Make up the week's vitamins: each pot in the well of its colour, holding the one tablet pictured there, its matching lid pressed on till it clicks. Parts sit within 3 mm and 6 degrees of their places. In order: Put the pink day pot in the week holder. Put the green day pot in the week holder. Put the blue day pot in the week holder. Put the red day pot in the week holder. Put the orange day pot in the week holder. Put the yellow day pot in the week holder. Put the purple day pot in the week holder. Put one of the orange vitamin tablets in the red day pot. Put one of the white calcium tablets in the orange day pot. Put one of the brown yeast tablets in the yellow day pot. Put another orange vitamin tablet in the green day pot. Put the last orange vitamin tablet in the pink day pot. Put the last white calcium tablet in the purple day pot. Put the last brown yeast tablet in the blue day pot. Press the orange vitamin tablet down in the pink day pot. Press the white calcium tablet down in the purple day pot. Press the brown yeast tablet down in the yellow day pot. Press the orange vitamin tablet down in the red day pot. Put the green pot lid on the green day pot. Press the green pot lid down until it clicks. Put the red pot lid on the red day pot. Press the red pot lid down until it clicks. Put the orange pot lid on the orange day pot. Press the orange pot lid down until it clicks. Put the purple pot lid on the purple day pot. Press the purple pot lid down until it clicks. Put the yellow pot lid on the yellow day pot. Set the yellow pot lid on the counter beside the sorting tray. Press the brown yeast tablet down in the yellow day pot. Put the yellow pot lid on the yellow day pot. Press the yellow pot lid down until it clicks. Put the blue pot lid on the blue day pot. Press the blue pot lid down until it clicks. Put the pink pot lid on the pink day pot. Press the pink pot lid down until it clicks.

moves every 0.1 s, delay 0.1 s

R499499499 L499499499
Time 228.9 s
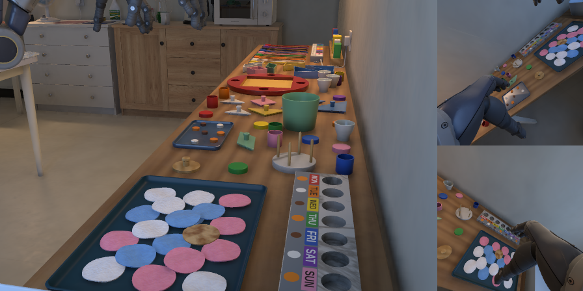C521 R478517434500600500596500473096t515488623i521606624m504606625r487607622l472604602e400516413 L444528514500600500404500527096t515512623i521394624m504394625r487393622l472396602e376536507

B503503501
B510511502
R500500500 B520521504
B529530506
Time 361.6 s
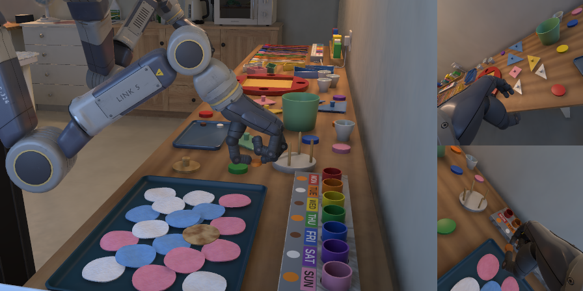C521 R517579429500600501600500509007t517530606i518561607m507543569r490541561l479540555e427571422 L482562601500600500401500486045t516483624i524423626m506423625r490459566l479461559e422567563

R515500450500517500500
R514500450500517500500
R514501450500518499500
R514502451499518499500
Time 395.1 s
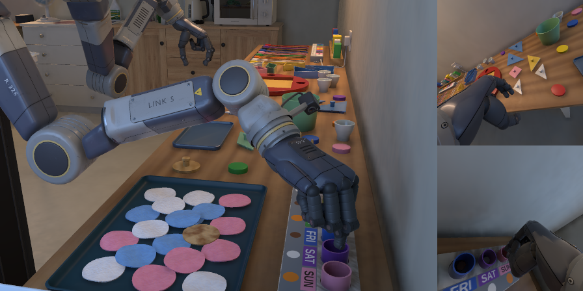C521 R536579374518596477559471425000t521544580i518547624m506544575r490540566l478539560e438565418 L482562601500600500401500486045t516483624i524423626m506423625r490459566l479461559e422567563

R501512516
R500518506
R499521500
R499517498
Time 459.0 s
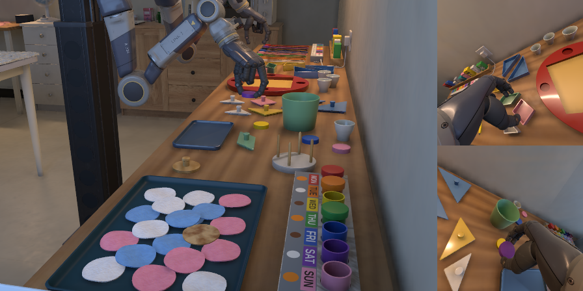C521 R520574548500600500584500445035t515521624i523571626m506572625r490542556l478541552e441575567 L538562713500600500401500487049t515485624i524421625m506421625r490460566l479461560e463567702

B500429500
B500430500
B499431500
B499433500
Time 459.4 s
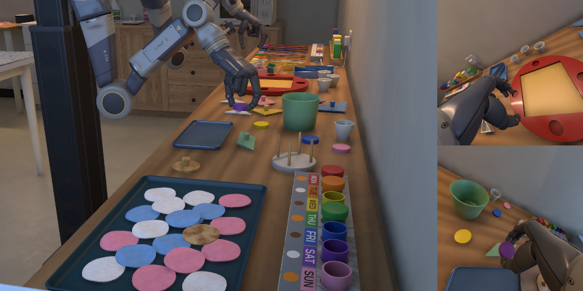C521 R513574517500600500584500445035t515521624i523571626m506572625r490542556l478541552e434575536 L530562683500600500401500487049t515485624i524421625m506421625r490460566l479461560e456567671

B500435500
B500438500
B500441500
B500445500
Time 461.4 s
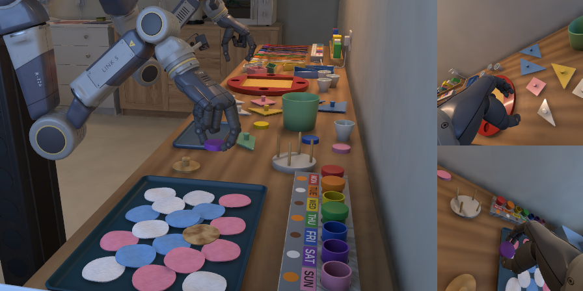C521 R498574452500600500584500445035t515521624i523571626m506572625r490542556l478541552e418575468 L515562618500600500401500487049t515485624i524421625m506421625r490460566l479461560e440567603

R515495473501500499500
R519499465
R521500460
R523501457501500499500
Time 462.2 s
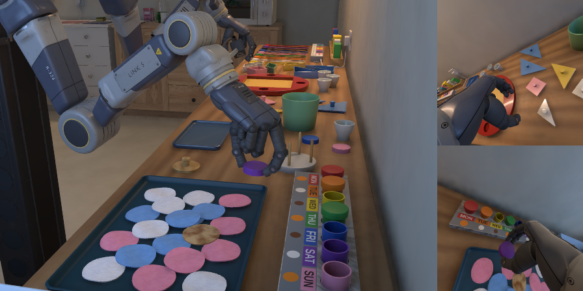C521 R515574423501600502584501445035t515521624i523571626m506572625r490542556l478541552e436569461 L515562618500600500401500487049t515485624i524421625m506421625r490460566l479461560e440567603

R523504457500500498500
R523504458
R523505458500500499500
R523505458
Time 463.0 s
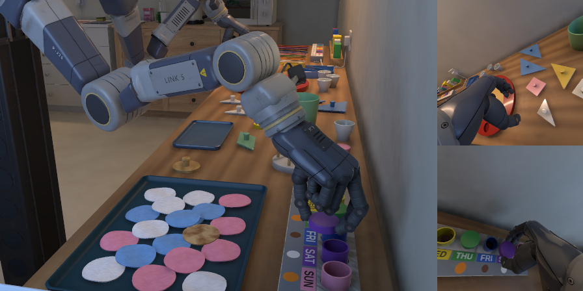C521 R536579384502600504584501446035t515521624i523571626m506572625r490542556l478541552e454551442 L515562618500600500401500487049t515485624i524421625m506421625r490460566l479461560e440567603

R505503491500500499500
hold
hold
hold
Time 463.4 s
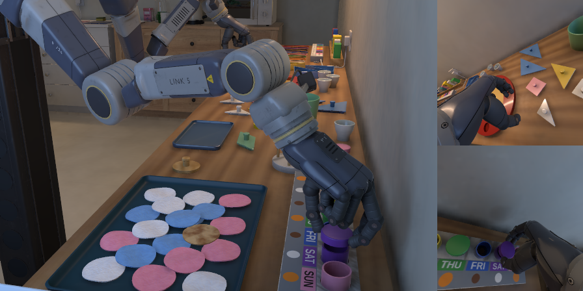C521 R538580380503600505584500445035t515521624i523571626m506572625r490542556l478541552e456547439 L515562618500600500401500487049t515485624i524421625m506421625r490460566l479461560e440567603

R499500500
R500501499501500501500
R503504497505500505500
R505506496509500509500
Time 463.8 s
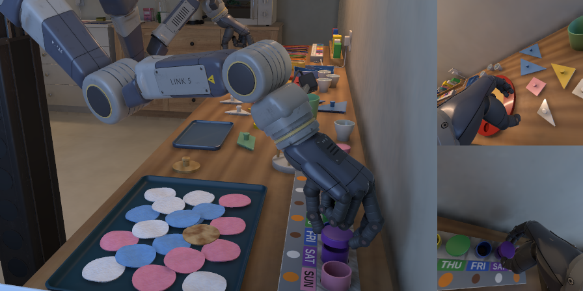C521 R539581380502600506584502446035t515521624i523571626m506572625r490542556l478541552e456546438 L515562618500600500401500487049t515485624i524421625m506421625r490460566l479461560e440567603

R503506497507500507500
R499505500502500502500
R494503503499500499500
R492501505498500497500
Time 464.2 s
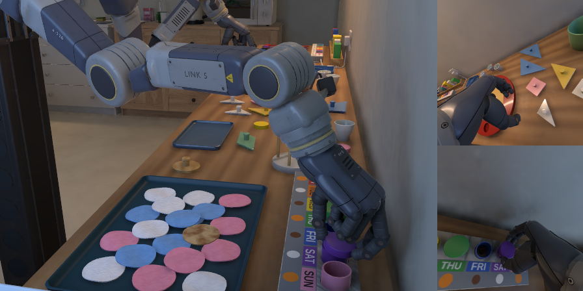C521 R539584379494599514583513446035t515521624i523571626m506572625r490542556l478541552e460537433 L515562618500600500401500487049t515485624i524421625m506421625r490460566l479461560e440567603

R493501504496500494500
R496502502494500491500
R499502501496500493500
R500502499498500497500t501509499i500494499m499495499r500501499l500501499
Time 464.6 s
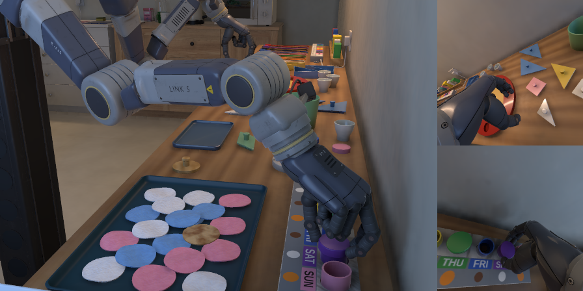C521 R538584381504600507584501446035t515521624i524571626m506572625r490542556l478541552e455547438 L515562618500600500401500487049t515485624i524421625m506421625r490460566l479461560e440567603

R500500499499500499500t500503500i500498500m500498500r500501500l500501500
Rt500499500i500501500m500501500r500499500l500500501
R500498500t500499500i499503500m501503500r500499500l500499501
R499496500t500498500i500504500m500504500
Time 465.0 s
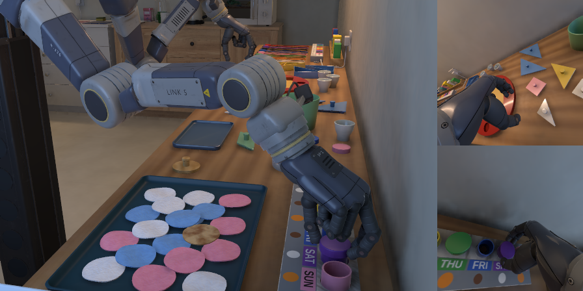C521 R538584380505600506584499446038t515519625i524572626m506572625r490542556l478542552e455548439 L515562618500600500401500487049t515485624i524421625m506421625r490460566l479461560e440567603

R498491500t500496500i500504500m500505500
R496488502i500505500r500500503l501498502
R488491508497500502500t500498500r500499504l501499503
R482498514494500505500m500501500r500499507l501499503
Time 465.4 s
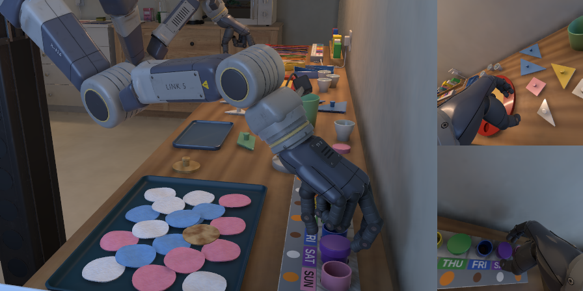C521 R537581381505600505584499445047t515515625i524578626m506578625r490541558l478540553e455548439 L515562618500600500401500487049t515485624i524421625m506421625r490460566l479461560e440567603

R485503511496500504500l500500502
R492505504r500500504l500500502
R497507501500500501500
R499509500r500500502l501500502
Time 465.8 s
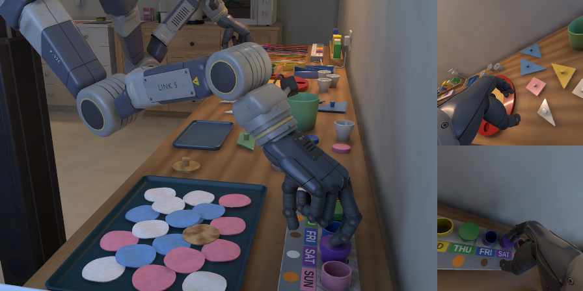C521 R532582384501600500584499445048t515515625i523579626m506578625r490540564l478540556e451554443 L515562618500600500401500487049t515485624i524421625m506421625r490460566l479461560e440567603

R499513500i500500499
R498517500l500500502
R497521501l500500502
R497523501
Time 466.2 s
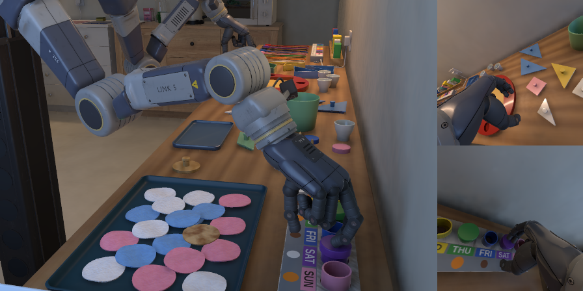C521 R533583384503600498584497445046t515515625i523577624m506576624r490540566l478539558e451554444 L515562619500600500401500487049t515485624i524421625m506421625r490460566l479461560e440567603

Ri501502501m500504502
R496522501i501503502
Ri501504502m500506503
hold
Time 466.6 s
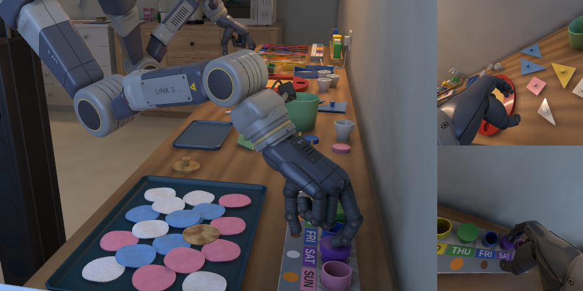C521 R533583384504600498584495445045t515515625i523576624m506575624r490540566l478539560e450555444 L515562619500600500401500487049t515485624i524421625m506421625r490460566l479461560e440567602

R496520501i501505502m500507503
R497508501m500507503
R497495501503499505500t500499500i501507502m500509503
R499489503502497504500i501506501m500508502
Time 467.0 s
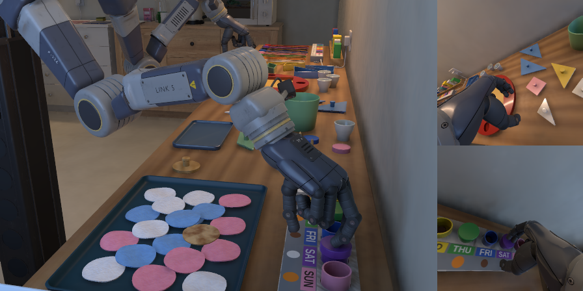C521 R532582385502600499584497445049t515515625i524579626m506579626r490540566l478539560e451555444 L515562618500600500401500487049t515485624i524421625m506421625r490460566l479461560e440567603

R499485508500493502500i500501500
R497484522499488501500i499497499m500497499
R496487535499485501500m500495498
R497491544499483501500i500498499
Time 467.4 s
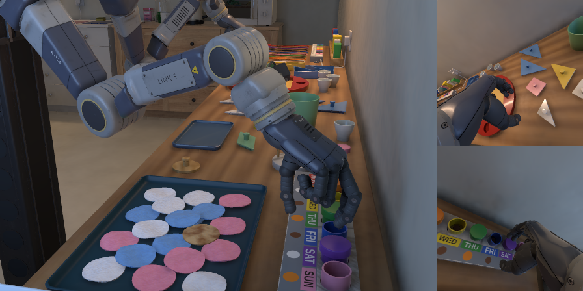C521 R532577391500600498590500457053t515514625i524581626m506583627r490540566l478539560e451554444 L515562618500600500401500487049t515485624i524421625m506421625r490460566l479461560e440567603

R498494549498483501500m500498499
R498495551498484501500
R498495551499485501500
R497495550499485500500
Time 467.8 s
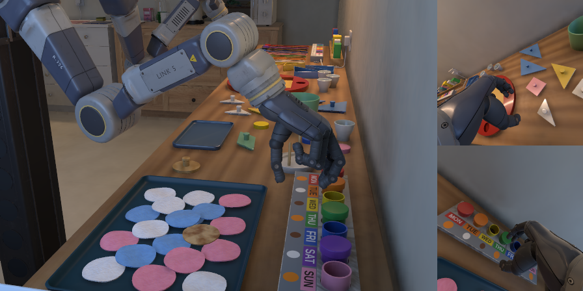C521 R531574413499600495598500481051t515514625i524579625m506580625r490540566l478539560e448559451 L515562618500600500401500487049t515485624i524421625m506421625r490460566l479461560e440567603

R497496550499486500500
R497497551499486500500
R497497551499486500500
R498497551499486500500
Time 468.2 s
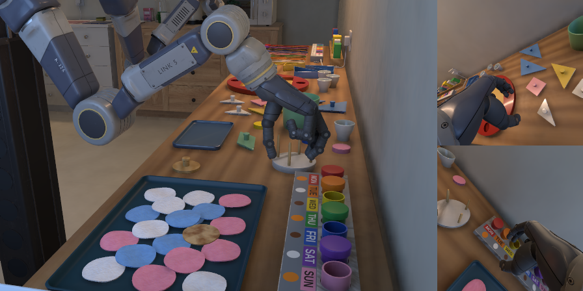C521 R531572436501600492600500504051t515514625i524579625m506580625r490540566l478539560e445563457 L515562618500600500401500487049t515485624i524421625m506421625r490460566l479461560e440567603

R498497550499487500500
R497497550499487500500
R497498551499486500500
R497499551499486500500
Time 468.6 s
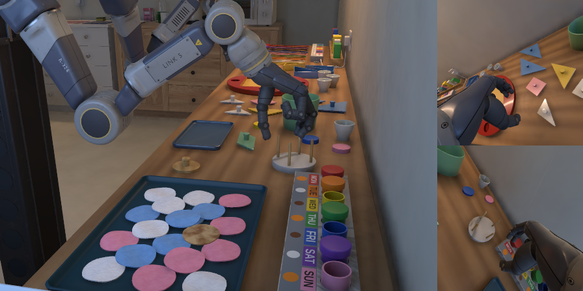C521 R530571459502599490597500524051t515514625i524579625m506580625r490540566l478539560e443565462 L515562618500600500401500487049t515485624i524421625m506421625r490460566l479461560e440567603

R497499550499487499500
R497499550499487499500e501500514
R497500550499487499500
R497501550499486499500
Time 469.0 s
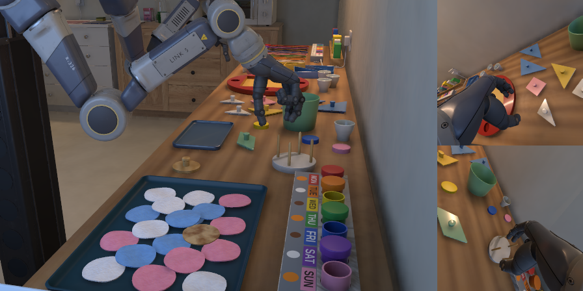C521 R530571482505599489590500544051t515514625i524579625m506580625r490540566l478539560e443565467 L515562618500600500401500487049t515485624i524421625m506421625r490460566l479461560e440567603

R497501550499486499500
R497502550499486499500
R496502550499486499500
R496503549500486499500
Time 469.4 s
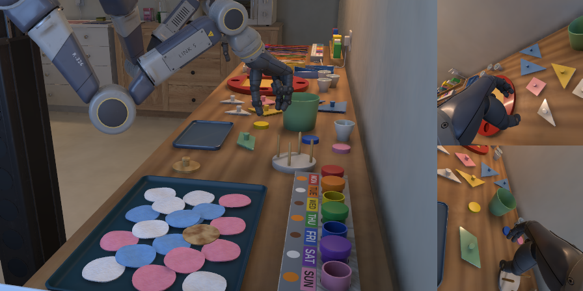C521 R529572505509599488578501562051t515514625i524579625m506580625r490540566l478539560e445564472 L515562618500600500401500487049t515485624i524421625m506421625r490460566l479461560e440567603

R497505549500485499500
R497507549499485498500
R497509548499484498500
R497513546500483498500
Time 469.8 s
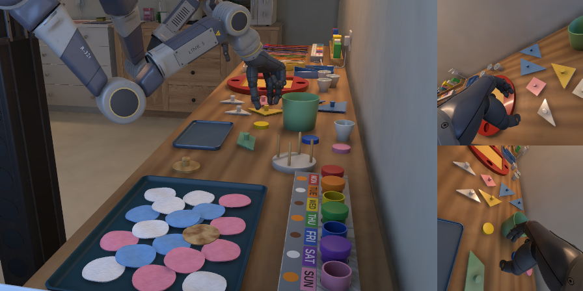C521 R529574525513599489564501577051t515514625i524579625m506580625r490540566l478539560e448561478 L515562618500600500401500487049t515485624i524421625m506421625r490460566l479461560e440567603

R497517540500484498500
R497519527500486498500
R498517513500490498500
R498511504500495499500
